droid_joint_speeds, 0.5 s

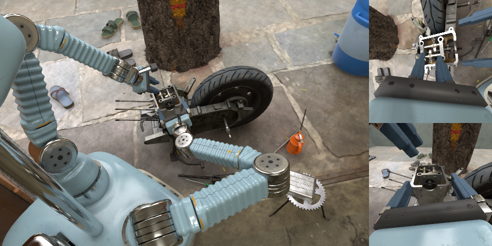R joints 35 78 49 129 157 43 -83, 497 92 377, 60 78 -17, 80 -57 18, 94. L joints -6 16 -3 132 78 -10 39, 514 181 436, 56 -13 -82, -72 -57 -40, 28. Torso joints 106. Camera -25 -406 1238, 45 38 -81, 57 -82 -6

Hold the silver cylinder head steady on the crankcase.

[0.00, -0.03, -0.01, -0.04, -0.09, -0.08, 0.38, 0.00, -0.21, 0.06, -0.05, -0.21, 1.42, -0.25, -1.07, 0.70, 0.002]
